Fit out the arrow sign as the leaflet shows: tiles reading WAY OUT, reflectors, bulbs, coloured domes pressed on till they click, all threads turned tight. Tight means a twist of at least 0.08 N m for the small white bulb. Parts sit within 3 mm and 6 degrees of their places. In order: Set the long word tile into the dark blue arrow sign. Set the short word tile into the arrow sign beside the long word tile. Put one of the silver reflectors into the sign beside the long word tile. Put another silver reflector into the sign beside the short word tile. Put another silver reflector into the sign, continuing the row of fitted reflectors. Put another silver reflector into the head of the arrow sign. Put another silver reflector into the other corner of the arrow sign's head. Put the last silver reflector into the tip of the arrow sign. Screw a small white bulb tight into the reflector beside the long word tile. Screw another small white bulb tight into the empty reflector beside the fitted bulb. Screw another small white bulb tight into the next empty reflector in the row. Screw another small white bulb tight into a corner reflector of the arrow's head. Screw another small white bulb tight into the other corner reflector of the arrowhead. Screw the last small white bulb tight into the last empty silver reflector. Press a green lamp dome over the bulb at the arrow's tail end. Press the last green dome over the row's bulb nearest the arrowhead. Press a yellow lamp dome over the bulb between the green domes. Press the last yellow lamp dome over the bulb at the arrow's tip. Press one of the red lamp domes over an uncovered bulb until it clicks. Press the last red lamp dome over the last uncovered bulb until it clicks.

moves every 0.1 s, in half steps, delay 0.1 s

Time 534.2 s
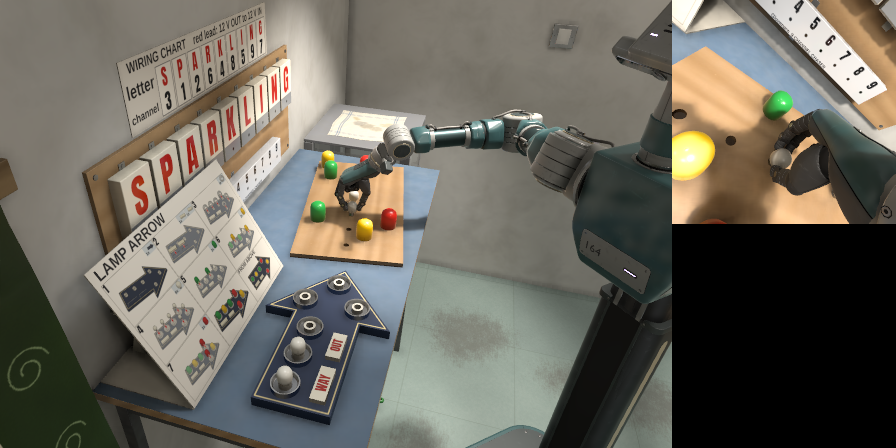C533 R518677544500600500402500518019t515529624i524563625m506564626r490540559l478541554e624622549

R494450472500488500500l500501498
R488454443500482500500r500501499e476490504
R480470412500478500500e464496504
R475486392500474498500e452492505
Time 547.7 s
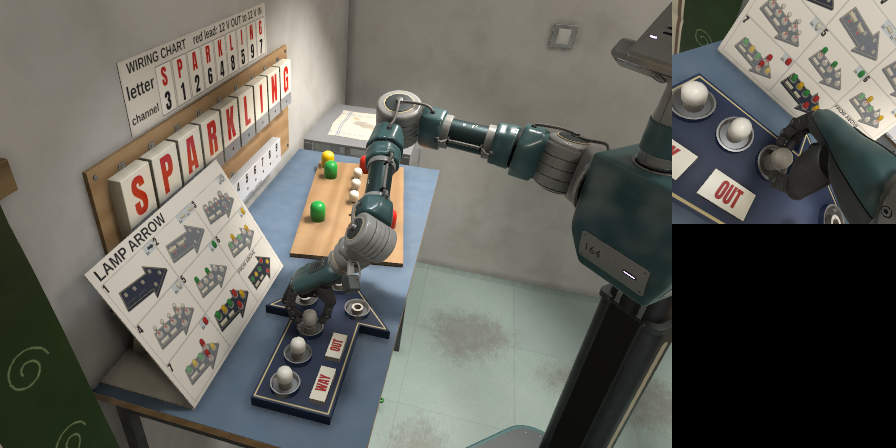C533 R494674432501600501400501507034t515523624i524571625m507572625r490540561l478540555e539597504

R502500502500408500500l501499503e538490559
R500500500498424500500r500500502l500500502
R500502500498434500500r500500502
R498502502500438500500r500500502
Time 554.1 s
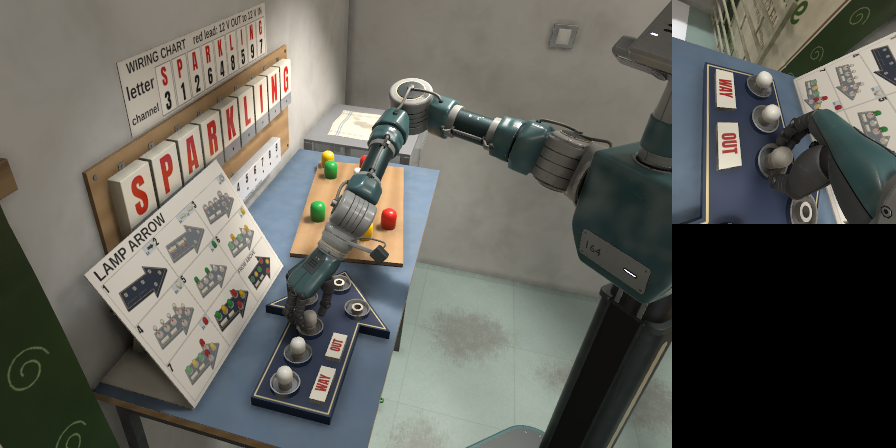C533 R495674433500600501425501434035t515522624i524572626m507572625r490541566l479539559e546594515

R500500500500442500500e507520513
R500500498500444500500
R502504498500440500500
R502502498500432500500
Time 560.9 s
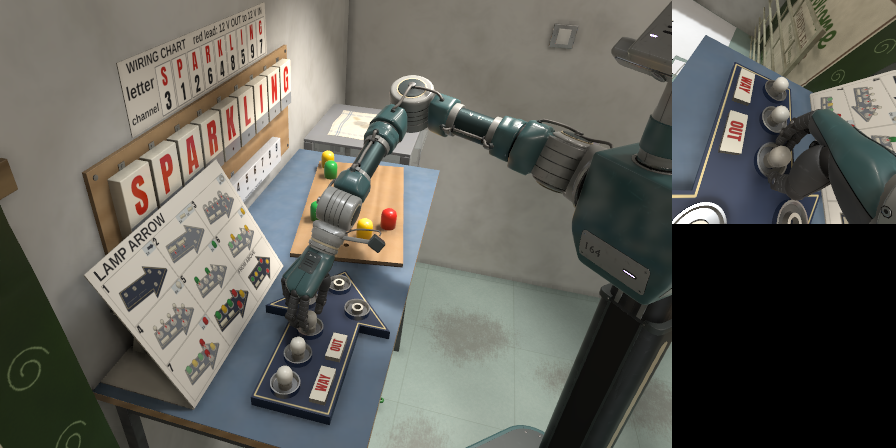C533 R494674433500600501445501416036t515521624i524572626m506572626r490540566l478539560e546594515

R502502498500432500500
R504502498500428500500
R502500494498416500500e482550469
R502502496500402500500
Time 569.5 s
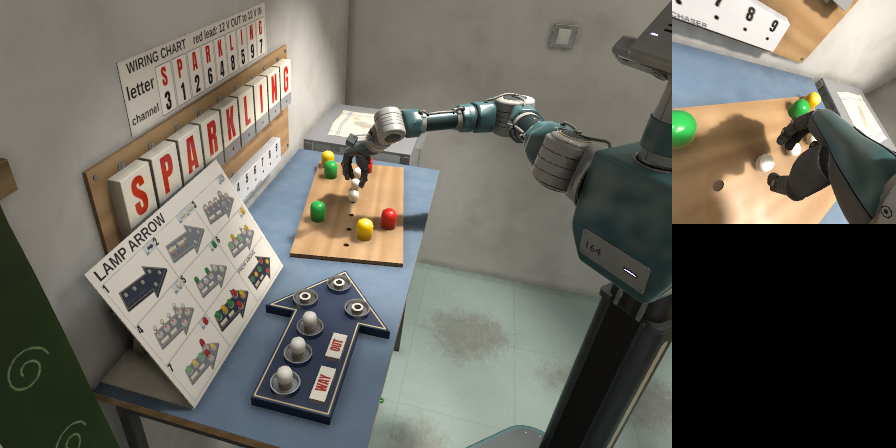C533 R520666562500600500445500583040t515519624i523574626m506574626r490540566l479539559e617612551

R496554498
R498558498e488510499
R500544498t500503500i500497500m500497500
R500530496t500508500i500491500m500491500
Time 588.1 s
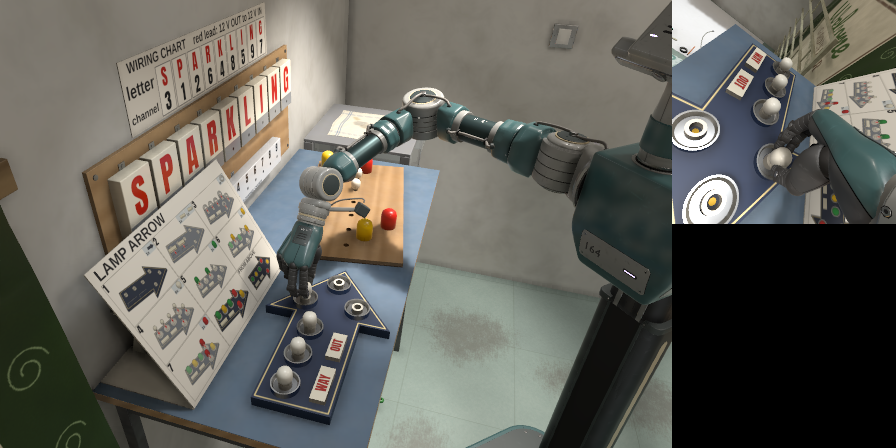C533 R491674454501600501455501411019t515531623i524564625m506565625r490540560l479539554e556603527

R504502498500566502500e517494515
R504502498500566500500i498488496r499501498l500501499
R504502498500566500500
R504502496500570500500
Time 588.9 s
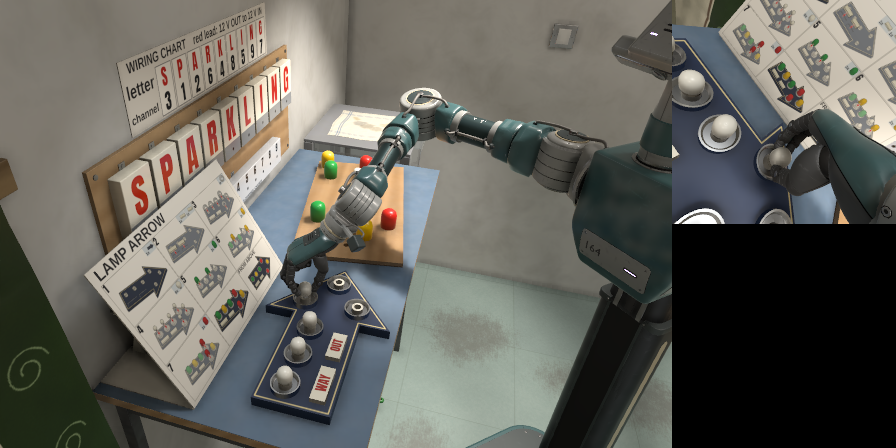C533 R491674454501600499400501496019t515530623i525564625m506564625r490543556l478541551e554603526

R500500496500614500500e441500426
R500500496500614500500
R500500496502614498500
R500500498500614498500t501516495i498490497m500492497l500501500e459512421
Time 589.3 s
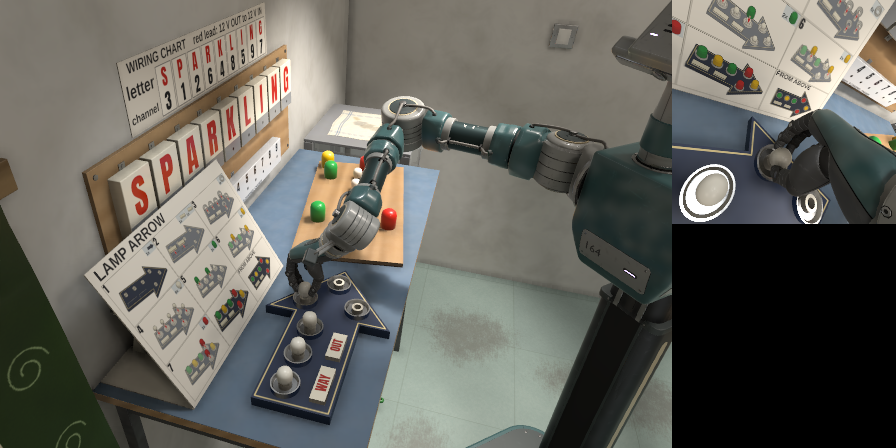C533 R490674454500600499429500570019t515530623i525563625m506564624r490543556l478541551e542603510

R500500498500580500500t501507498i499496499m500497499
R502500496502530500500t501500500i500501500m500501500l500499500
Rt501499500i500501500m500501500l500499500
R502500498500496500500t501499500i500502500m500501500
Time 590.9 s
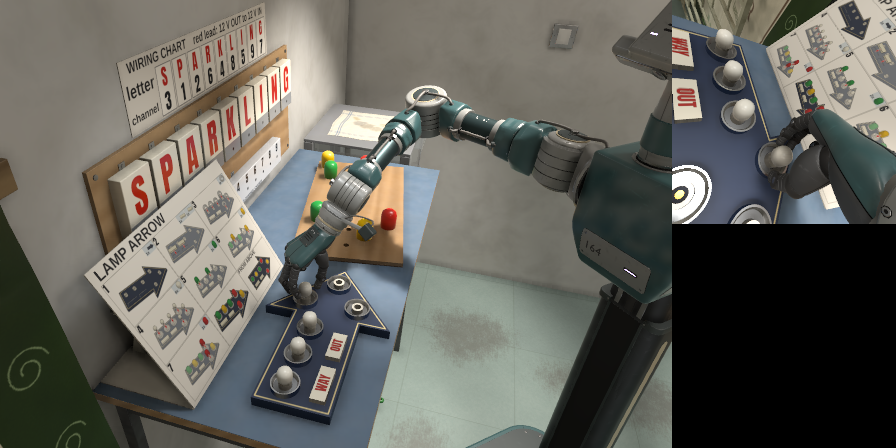C533 R491674454501600501417501445035t515522625i524572625m506572625r490540565l478540558e558602529

R498500500500436502500l500499501
R500500498500436500500
R502500496500434500500
R502502496500430500500
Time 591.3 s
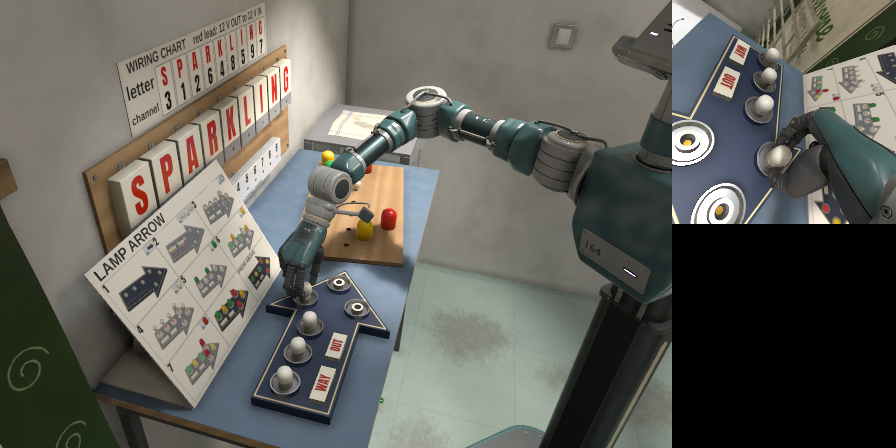C533 R491674455500600501451501413035t515522625i524572625m506572625r490540566l478539559e557603529

R502502496500420500500
R502500496500410500500e461510457
R502500496500400500500
R500500496500392500500
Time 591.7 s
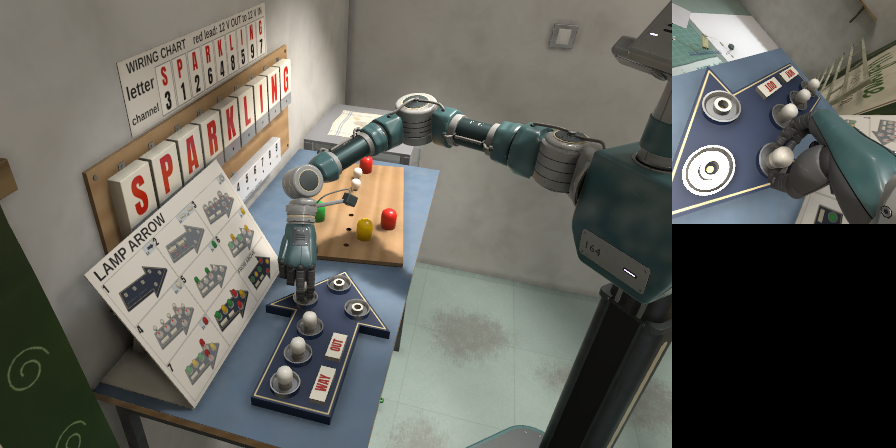C533 R491674455500600500508500400035t515522625i524572625m506572625r490540566l478539559e551605522

R500502496502386500500e436512404
R500500496502384500500
R502500498502384500500
R504502498504386500500e460504403
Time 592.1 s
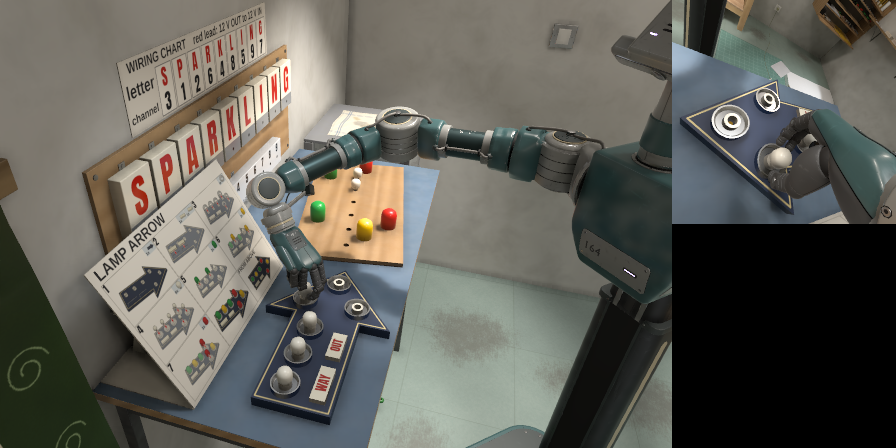C533 R490674455500600499578500438035t515522625i524572625m506572625r490540566l478539559e539607504

R502500498504418500500
R500498500504462500500
R502500502
hold
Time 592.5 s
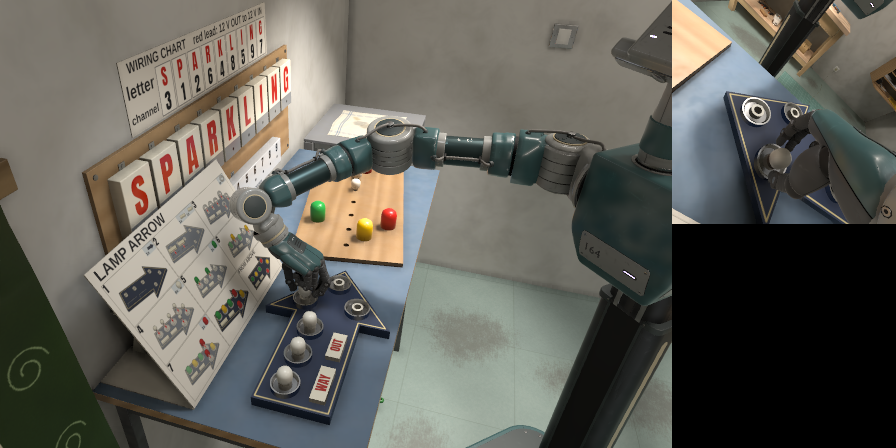C533 R490674455501600499598499481035t515522625i524572625m506572625r490540566l478539559e533607490

hold
hold
R504500500
R506500502
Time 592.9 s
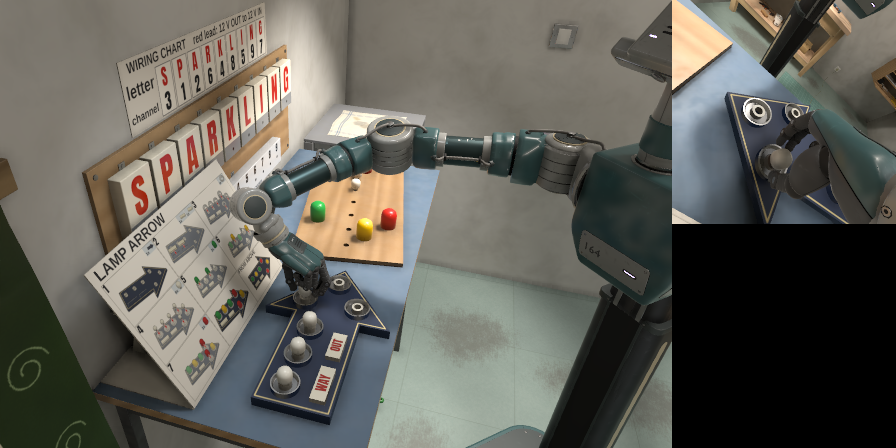C533 R490674455500600500598500481035t515522625i524572625m506572625r490540566l478539559e533607490

hold
hold
R504500498
hold
Rt500504500i500497500m501498500
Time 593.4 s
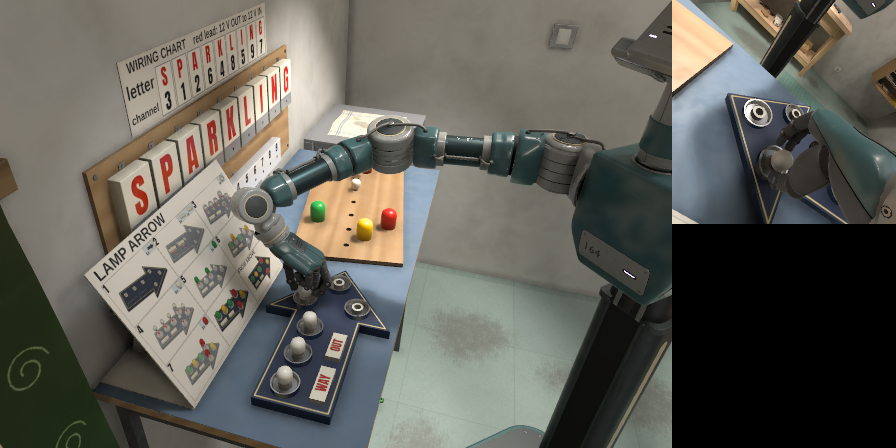C533 R490674455500600500598500481035t515522625i524572625m506572625r490540566l478539559e533607491

R502500498500504500500t500509500i500491500m501492500
R500500496500514500500t500512500i500488500m500489500
R502500496500552500500t500502500i500494500m500490500
R504500498500590500500t500499499i500495500m500501500e531504576
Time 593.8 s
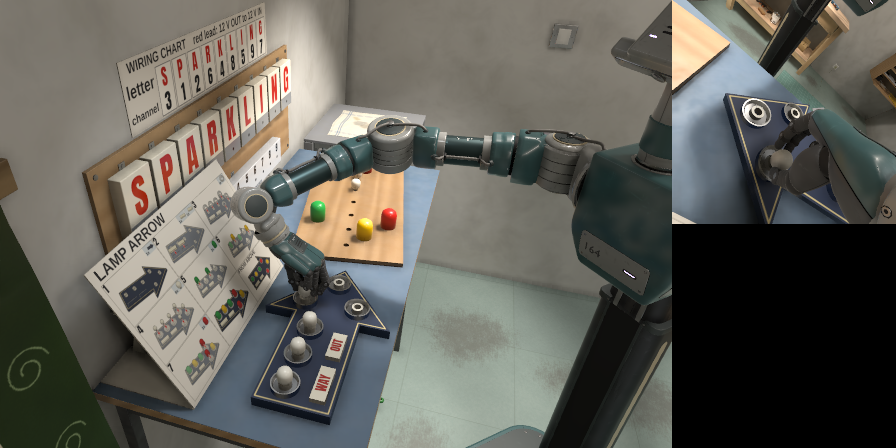C533 R490674455500600500597500476022t515528625i524564626m507565625r490540566l478539559e534607491

R504502500498610500500t501515495i499494498m500495497r500500499l501500499
R504502500498614500500t503528491i498490496m499489495r500500497l501500497e553494604
R504502500498616500500t504535486i497486494m499483493
R504500498498614500500i497485494r500500497l501500497
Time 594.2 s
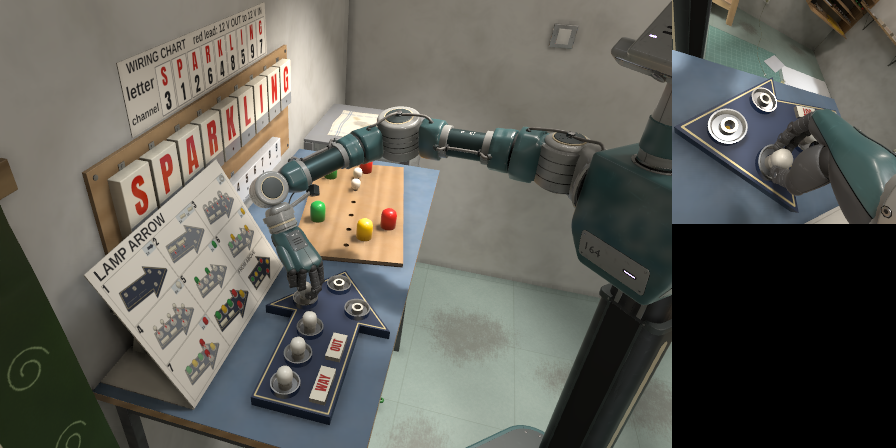C533 R491674455500600501557500418019t515530624i524562625m507565625r490540564l479539558e541607508

R502500498498606502500t504531487m499483492r500500497
R502502500500598502500l500501498e554488564
R502502500500588500500m499482492r500500497l500500498
R502500500498576500500
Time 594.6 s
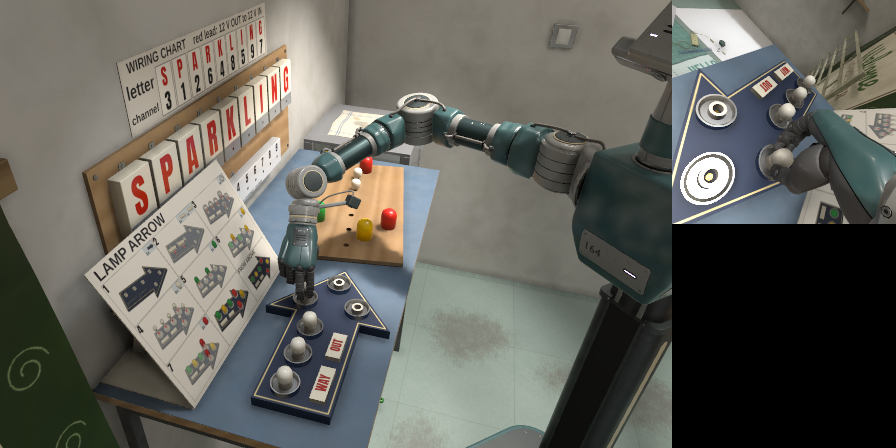C533 R491674454500600501484501401018t515531624i524562625m506566626r490540561l479540555e553604525

R502500500500568502500r500501497l500501498
R502502500500566502500
R502502500500566500500
R502502498500566500500r499501499l500501499
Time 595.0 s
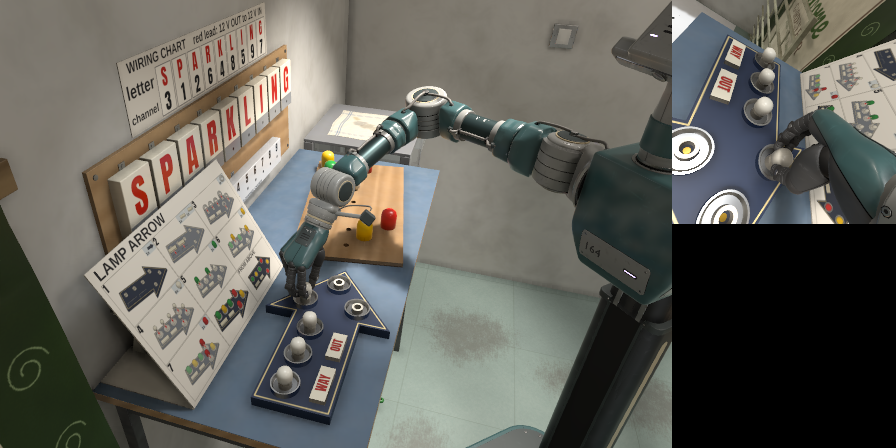C533 R491674454500600500437500422018t515531624i524562625m507566626r490541558l479541552e558603529

R502502498502566500500
R502502498502570500500
R502502500502580500500i497484494r500501499
R502502500500590500500e466500468
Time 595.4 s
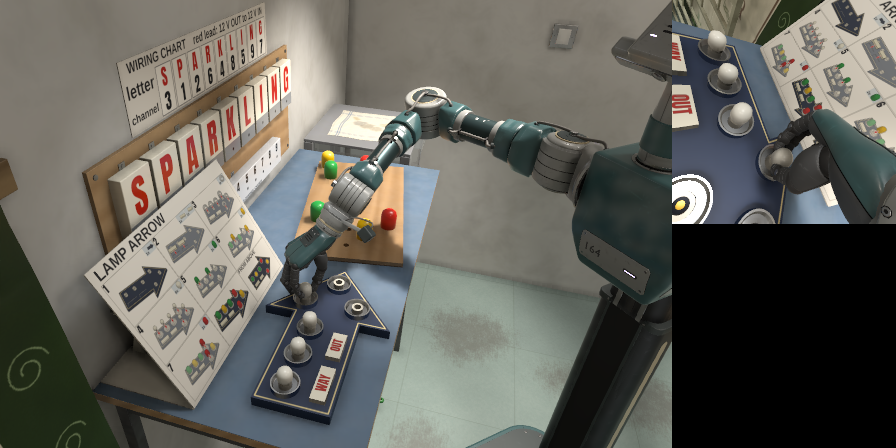C533 R491674454500600499408500461018t515532624i524562625m507566626r490542557l478542551e557603528

R502502500500602498500
R502500498502612498500
R502502498502616498500e441506422
R502502500502616498500
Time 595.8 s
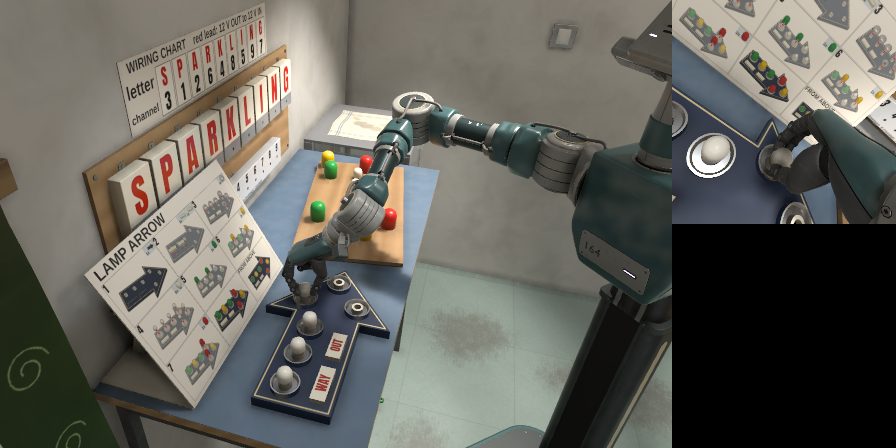C533 R490674454500600499405501531018t516531624i525562625m507566626r490542556l478542551e547604518

R504500500502616498500e455512421
R504500500502606498500t502523492i497488496m498486494
R506500498502564498500t500508498i499496499m499495499
R506500498502520498500t499500500i500501500m501501500
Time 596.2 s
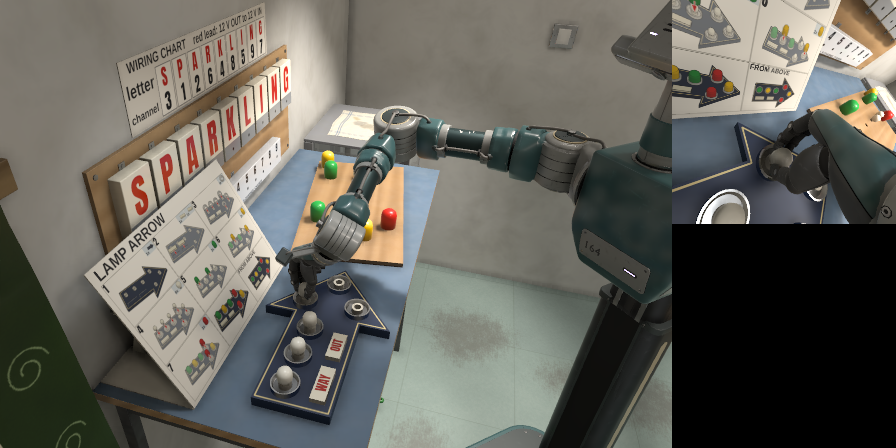C533 R490674454500600499458500591018t516531624i525562625m507565625r490542556l478542551e537606500

R506500500500498500500t499499500i500501500m501501500
R506500498500488500500t499499500i500501500m501502500
R504502498502452500500t499498500i500501500m500502500e517486541
R504502500502410500500t499494499i500505499m500505499r500499501l500499501
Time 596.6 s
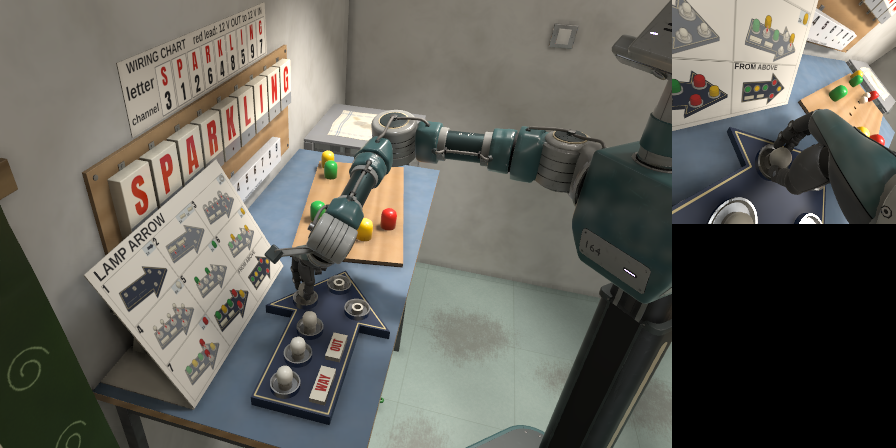C533 R490674454500600500464500593023t517529625i525565626m507568626r490542556l478542551e536606499

R504500500500388500500t499493500i499508499m499507499r500497503l500498504
R504498500500384502500m499503500r500499506l500499503
R504500498502384502500i499502500m499500500r500499504l501499505e566494595
R504498498502386502500r500500503l501499504
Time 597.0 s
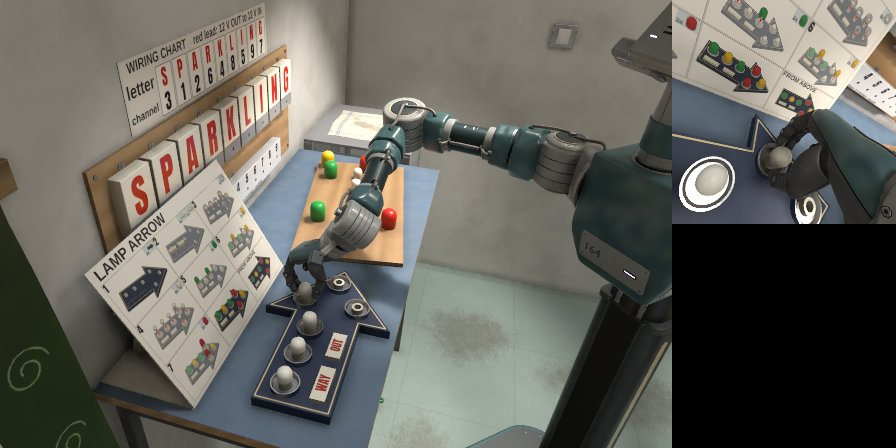C533 R491674454501600500412501547036t515522624i524573625m507574625r490540560l478540554e545604514

R502498498500396502500m500499500r500500502l501499504
R502500500500404502500r500500502l500500502
R500500500500414502500r500500502
R498498500498424502500r500500502l500500501
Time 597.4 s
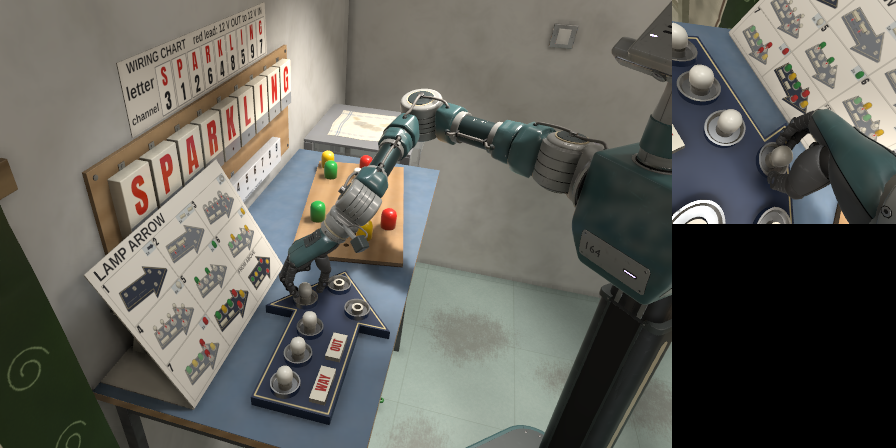C533 R492675454501600501404501473036t515521625i524572625m506572625r490540564l479539559e556603527

R498498500498430502500r500500502
R500500500500434502500
R500500500500436500500
R500500498500436500500
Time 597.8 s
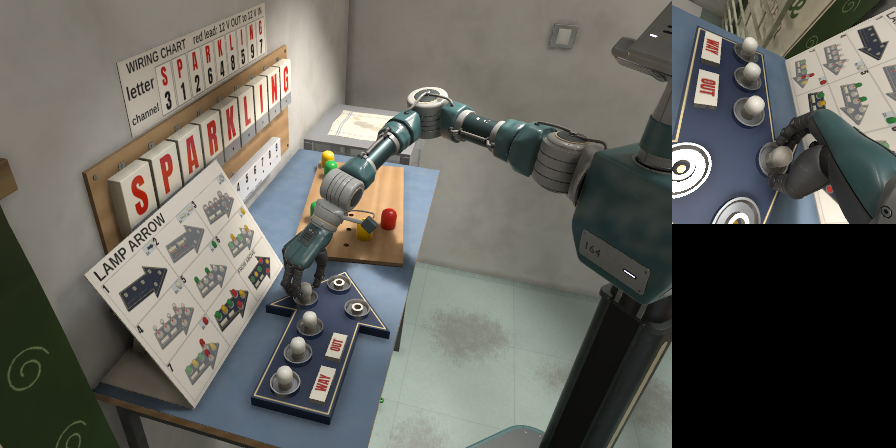C533 R491674455500600501430501428036t515521625i524572625m506572625r490540566l478539560e559603530

R500500496500434500500e483500485
R500502496500428500500
R502502496500416500500
R502502496500406500500
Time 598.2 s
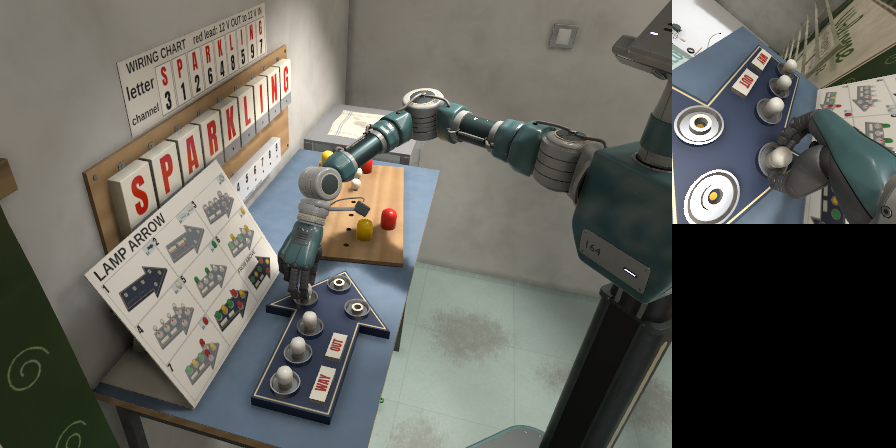C533 R491674455500600501472501404036t515521625i524572625m506572625r490540566l478539560e555604526

R502500496500396500500
R502500496500390500500e437514416
R500500498502386500500
R500498498502384502500
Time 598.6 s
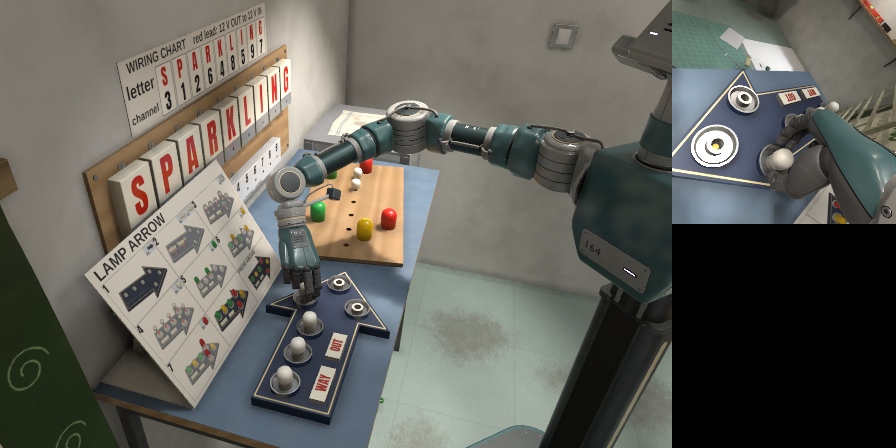C533 R491674455500600500543500410036t515521625i524572625m506572625r490540566l478539560e544607513

R502500498502384500500e453504397
R502500498504394500500t500503500i500498500m500497500
R500498498504436500500t500509500i500492500m500492500
R502500500504486500500t500512500i500489500m500488500
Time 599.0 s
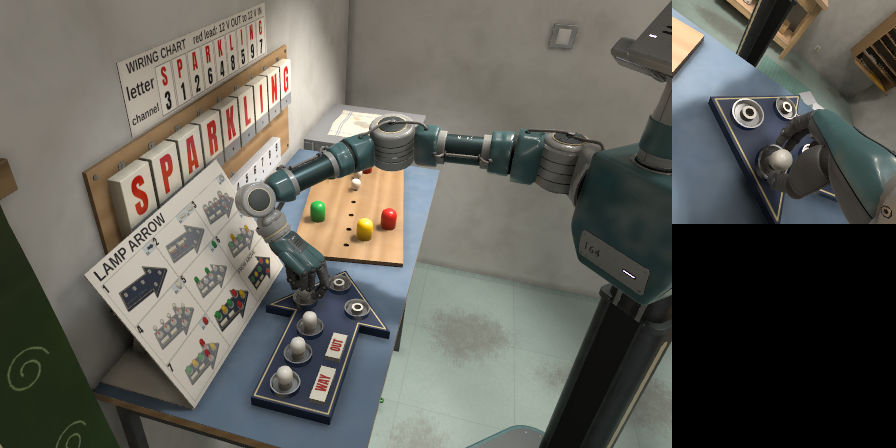C533 R490674455500600498595499469035t515522625i524571625m506571625r490540566l478539560e534607493

R504502504502546500500t500508500m500492500
R506502502502590500500t501507497i499500499m500499498r500500499l500500499e527502574
R506502502500612500500t503519493i498496498m499495496r500500497l501500497
R506502500500616500500t505530488i498490496m499488494
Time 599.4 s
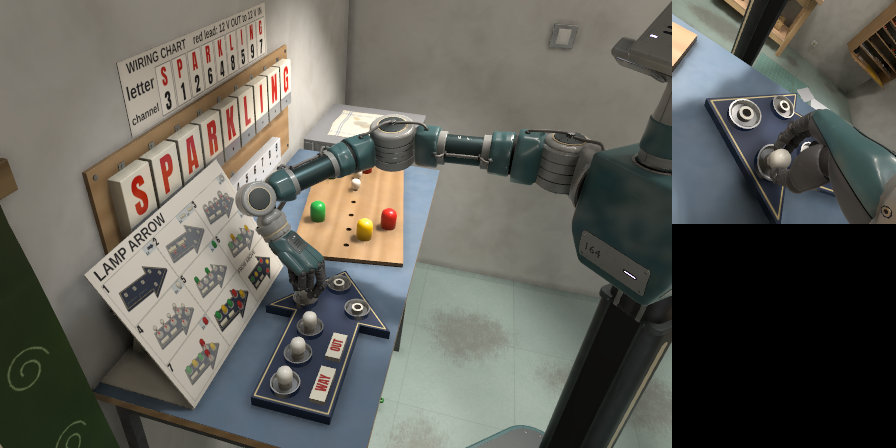C533 R490674455500600500586500448021t513528625i524563625m506564626r490540566l478539560e536608498

R506500500498616500500t505529488i498488496m499487494r500500497l501501497e559494602
R506500500498614500500t505530488i498486495m500485494r500500497
R506500498498606500500r500500497l500500498
R506500498498596500500i498485495r500500497l500500498
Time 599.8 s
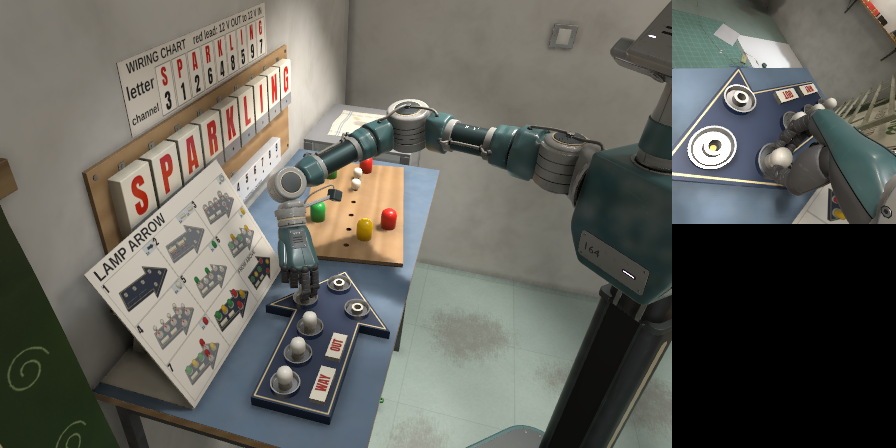C533 R490674455500600500520500402018t514531623i523564625m505565625r490540562l479540556e548606518

R506500498500586500500t506529488m499484493r500501497l500500498
R506500498500576500500
R504500498500568500500r500501498l500501498e524488526
R504500498500566500500
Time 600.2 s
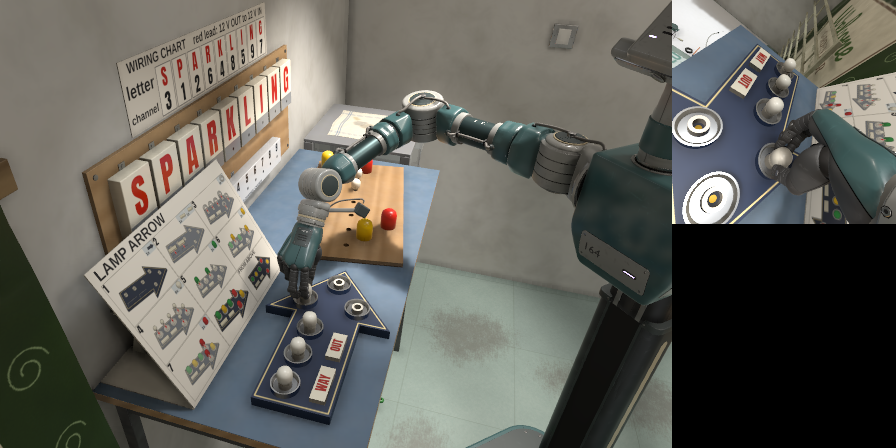C533 R491675455500600501458501409018t514532624i524564625m505565625r490541558l479540553e556604528

R504500496500566500500
R506500496500566500500t504528488r500501499l500501499
R506500496500566502500
R504502496500570500500
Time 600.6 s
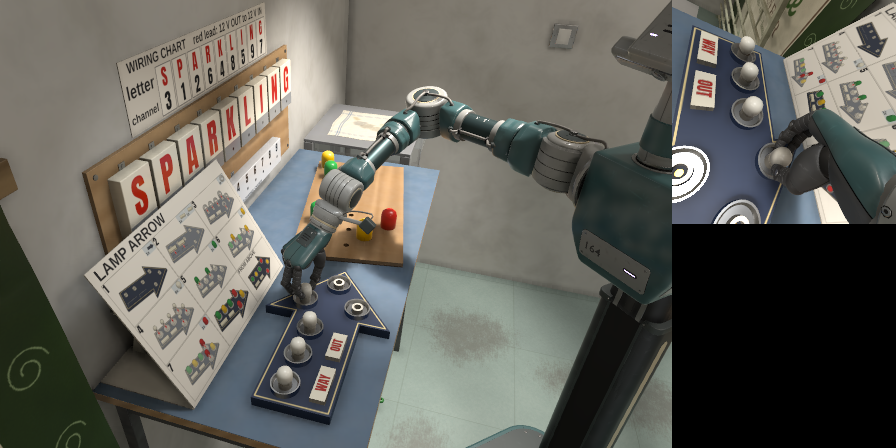C533 R491675454501600500421501439018t515532624i524565625m505565625r490541557l478541552e558603530

R504500496500580500500i498484494m501484493r499501499
R502500496500590500500
R502500494500600500500
R502500496500610500500e444504434
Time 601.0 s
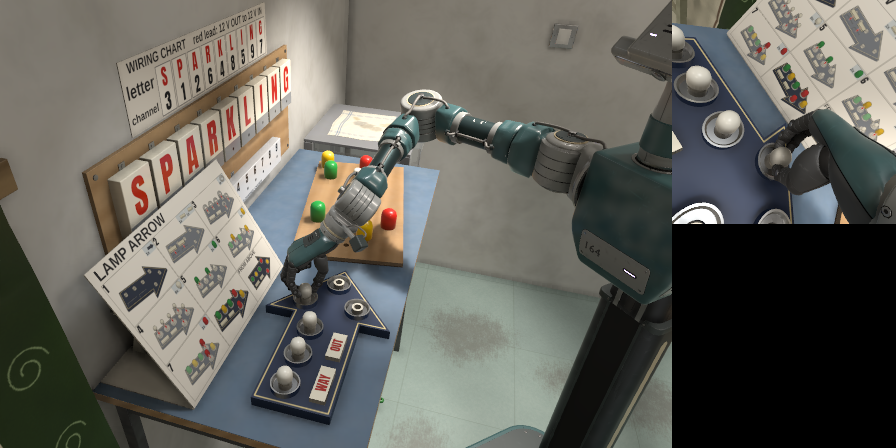C533 R491675454501600500400501490018t513532623i525564625m506565625r490542556l478542551e554604525

R502500496500616500500
R500500498500618500500t510527489r500501500e445506418
R502500500500616498500t515527490i496488496m498481492
R504500502502612498500t520527489m498480491
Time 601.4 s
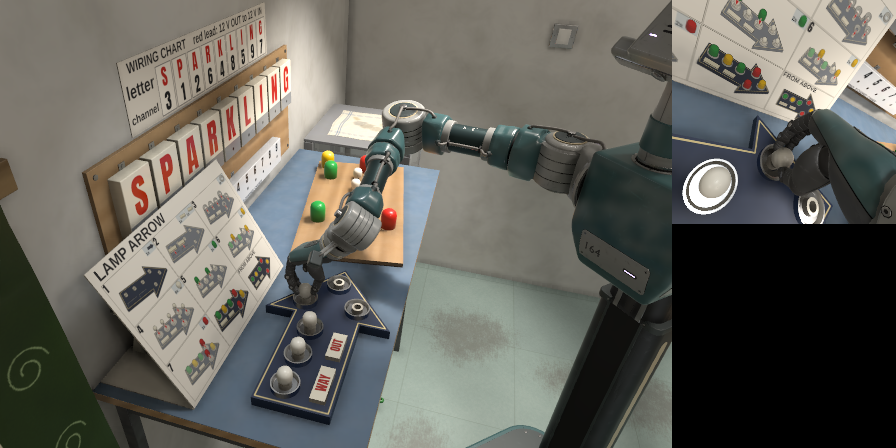C533 R490675453500600499424501565015t504534622i525560624m507567625r490543556l478542551e542605509

R508498501502576498500
Rt524526489i497488495m499484492
R500498494500508500500t522526489i497484494m499488495
Rt520525489m500492496
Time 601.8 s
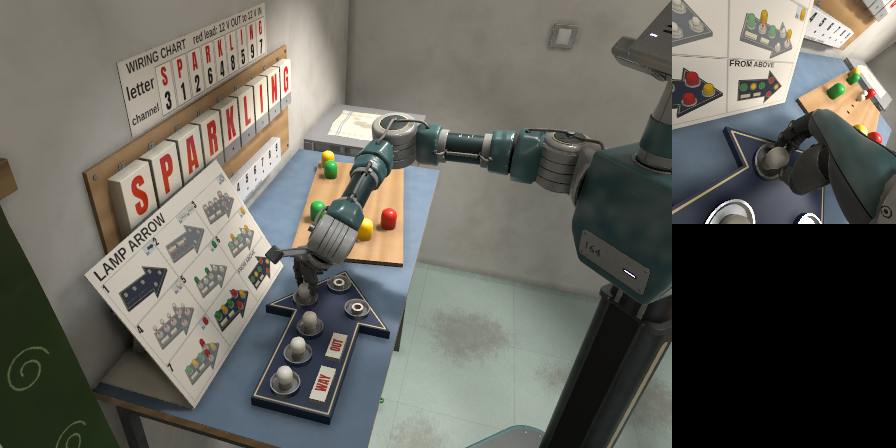C533 R491675455500600500468500595011t507535622i524564625m506558623r490543556l478542551e537608499

Ri496481492m500498499
R493498491498498502500t514520492i497484494m500500501
R491498491498490502500t506508498i499494498m499500500
R491498491498480502500t500499500i501500500e507488518
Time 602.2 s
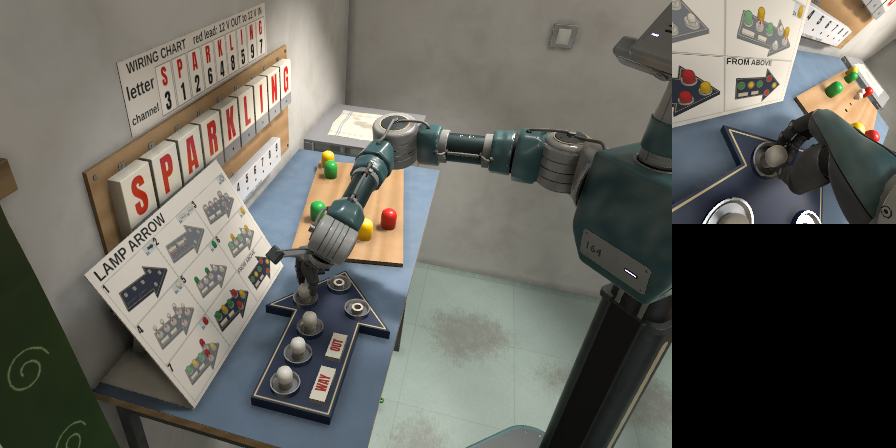C533 R492675455501600501469500595009t509536622i524565625m505554621r490543556l478542551e536608498

R491500491500482502500t500498500i500501500m500501500
Rt501498500m501502500
R493498491t501498500i500501500m500503500
Rt502494501i500504500m501508501r500499501l500500501
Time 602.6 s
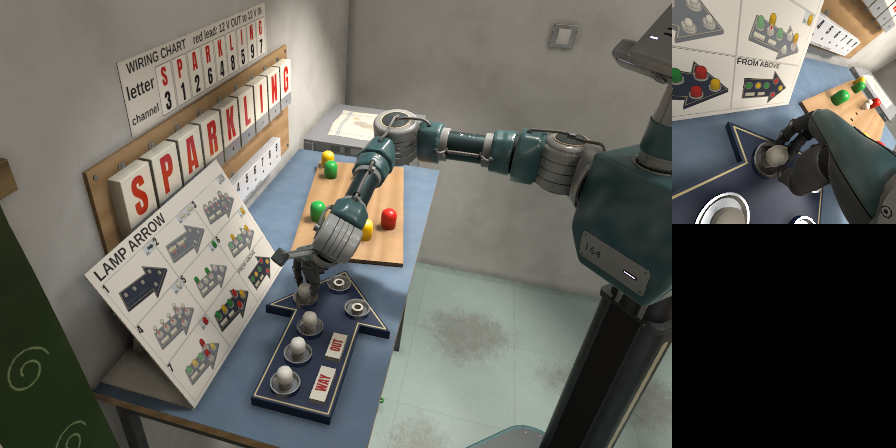C533 R492675455501600501460499591012t508534622i524568625m505554620r490543556l478542551e537607500

R490482493t504489502i500508500m501515504r500498503l501498503
R492464495498498502500t504495502i499503500r500497504l501498503
R501450512498496502500t504492501i499505500m502516503r500499506l500499502
R512444535500494502500i500502500m501508501l501498503
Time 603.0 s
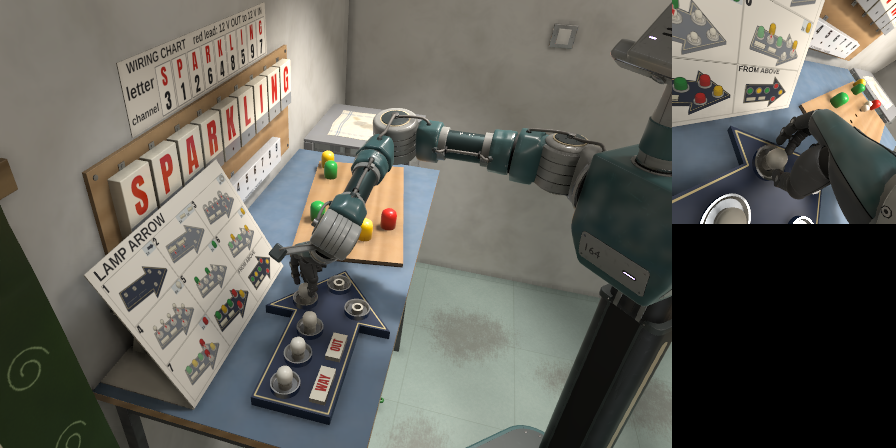C533 R490671454500600500459500591031t512525624i524574625m505568624r490541559l479540554e537605500

R518458565500492500500i500501500m500503500r500500504l501498503
R524480592500490500500t501498500i500499500m500498500
R529494606500490500500r500500502l500500502
R529498608500490500500i500499500e582498598
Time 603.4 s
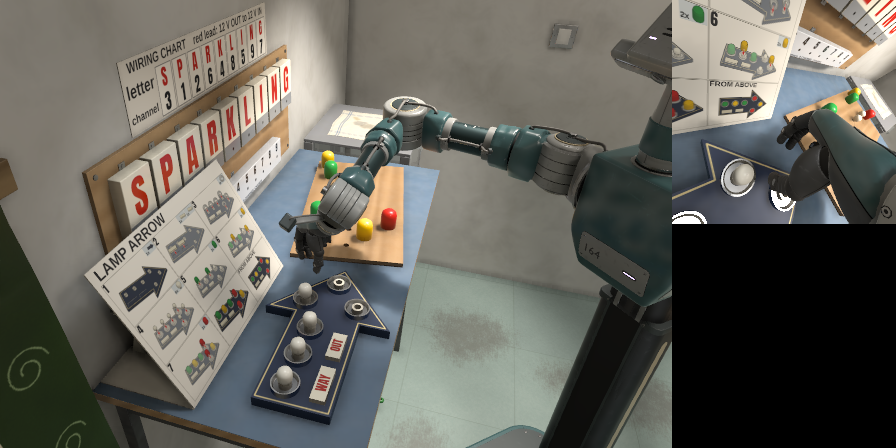C533 R493663467500600500454500589040t514520624i524575625m506575625r490540564l479538557e544603514

R529500606502490500500r500500501e586498590
R529502606502490500500l500501501
R529502606500490500500
R527500606500490500500
